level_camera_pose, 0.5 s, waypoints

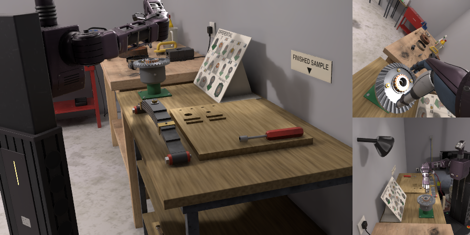R -143 269 1939, 0 100 0, -24 0 97, 77, tips 13 -5 105, 20 85 105, 5 84 105, -8 34 55, -18 33 50. Base. Camera 514, -2 31 95, 100 7 0
R464567735500600500476500597077t500500500i500500500m500500500r500500500l500500500 B500500500

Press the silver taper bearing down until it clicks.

R464557727500600500476500597078l500500501
